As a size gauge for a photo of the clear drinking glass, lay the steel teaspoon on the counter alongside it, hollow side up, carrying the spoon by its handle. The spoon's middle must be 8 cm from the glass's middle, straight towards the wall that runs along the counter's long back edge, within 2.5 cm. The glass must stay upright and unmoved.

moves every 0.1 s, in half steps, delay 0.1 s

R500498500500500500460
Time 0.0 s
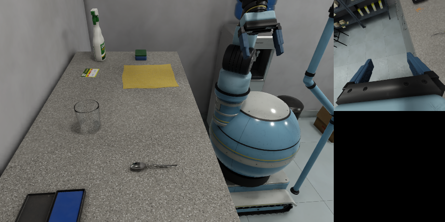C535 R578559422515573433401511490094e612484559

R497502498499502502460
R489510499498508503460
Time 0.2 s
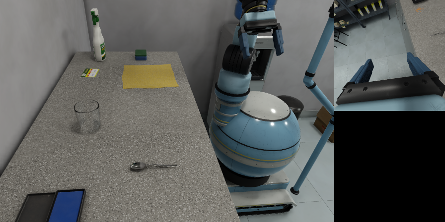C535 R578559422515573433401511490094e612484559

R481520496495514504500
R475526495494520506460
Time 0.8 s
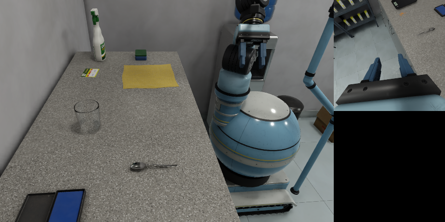C535 R569569420493569428401503512044e614484556

R458536485490536510500
R457536482491536508500
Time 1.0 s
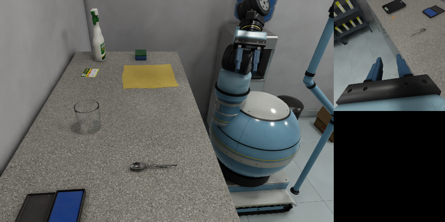C535 R564574418479564427404499528039e614483551

R455536479489536507500
R452536475489536507500
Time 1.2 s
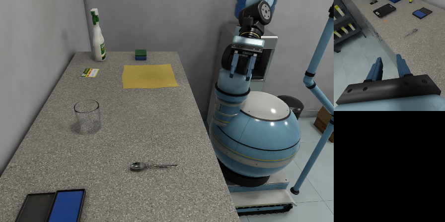C535 R560577416470562427407498537039e615483548

R450538471490536506500e461488418
R445540467493536505500
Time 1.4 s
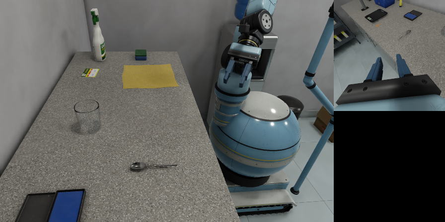C535 R555581413460558429413498549039e614482540

R439542458495538501500
R436542450497538498500
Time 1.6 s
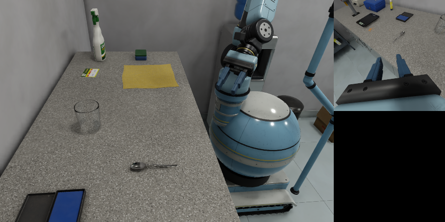C535 R549585409450556434420499560039e607480531

R434542442498538496500
R434540435501536494500
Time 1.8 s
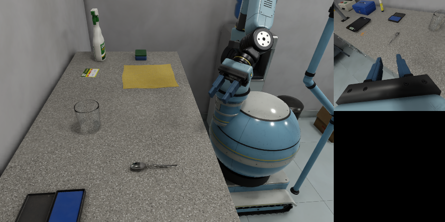C535 R540591402440556443431501573039e588481515

R434536430502536492500
R434532430504536493500
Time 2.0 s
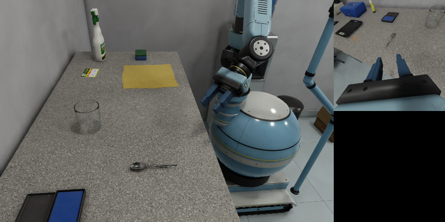C535 R533595395435559452441502581039e575484503

R439530433506536494500
R443528435505536496500
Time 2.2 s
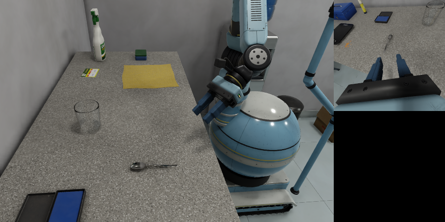C535 R528598389432561459450501586039e570486498

R446526437504536498500
R447526440503538499500
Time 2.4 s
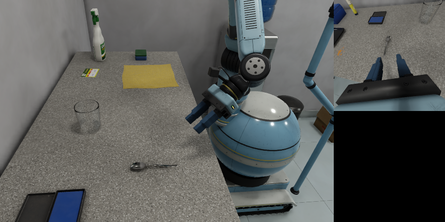C535 R522601383428562470462501592039e562491488

R451528449500536500500
R456530456500530500500
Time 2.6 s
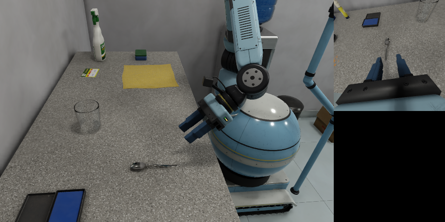C535 R515605375424563483478500598039e553500473

R463528468499522502500
R468528475499518502500
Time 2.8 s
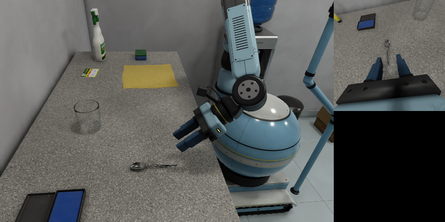C535 R512608372424563488485500599039e552503470

R477522484499510502500
R485516489
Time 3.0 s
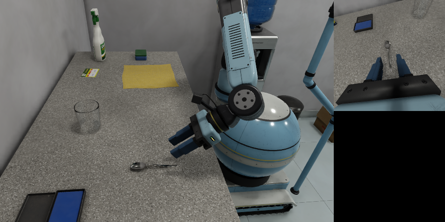C535 R508611370423563493491500600039e548509463

R491508495500500500500
hold
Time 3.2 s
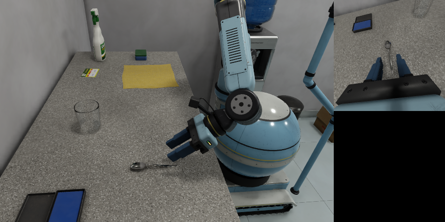C535 R507613369423563493491500600039e548510462

R498500499
hold
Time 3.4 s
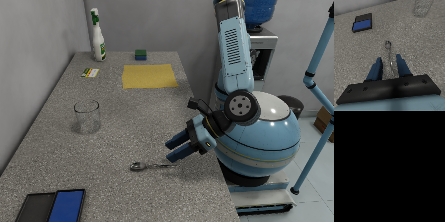C535 R507613369423563493491500600039e547510462

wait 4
R502496501
R502494501
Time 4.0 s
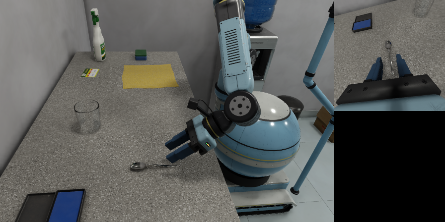C535 R507613369423563493491500600039e547510462

hold
hold
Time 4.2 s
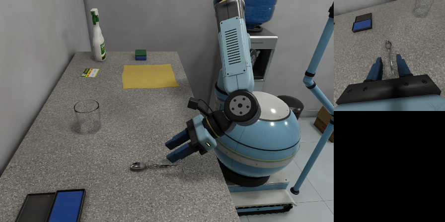C535 R507613369423563493491500600039e547510462

R500500500
R496506500
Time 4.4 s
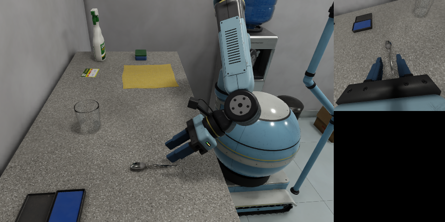C535 R507613369423563493491500600039e547510462

R488514500
R482526499499498502500
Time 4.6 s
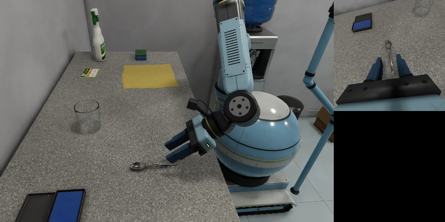C535 R506614369423563493491500600039e547510462

R479534500
R482534499
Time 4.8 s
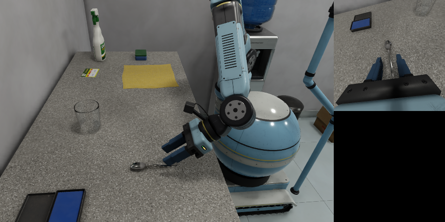C535 R504617369422562492490500600039e546511461

R487526499
R491520500
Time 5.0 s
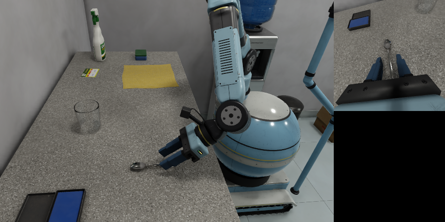C535 R502621368422562492490500600039e544513459

R496512500
R500506500
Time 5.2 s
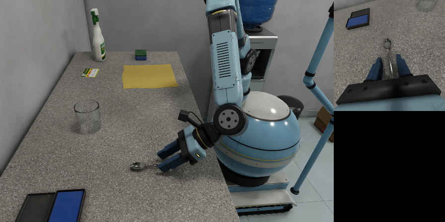C535 R501623368422562492490500600039e543515458

R500502500
hold
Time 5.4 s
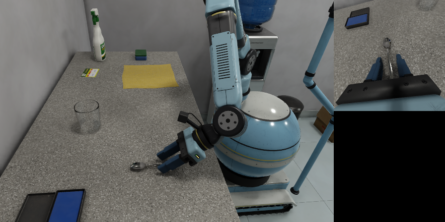C535 R501624368422562492490500600039e543515458

hold
hold
R502498501500500500467
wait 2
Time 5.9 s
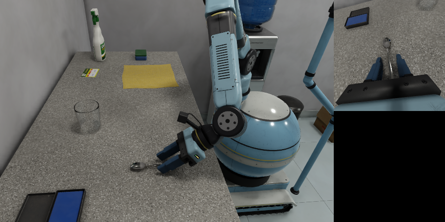C535 R501624368422562492490500600039e543515458

hold
hold
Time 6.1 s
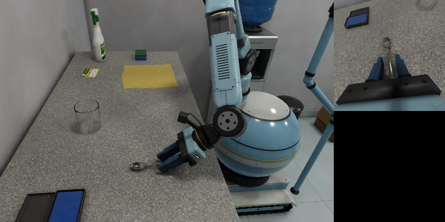C535 R501624368422562492490500600029e543515458

hold
hold
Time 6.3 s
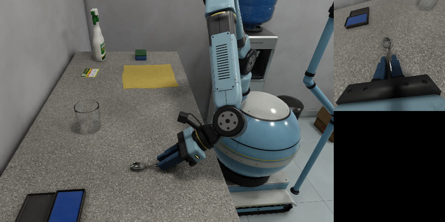C535 R501624368422562492490500600011e543515458

hold
hold
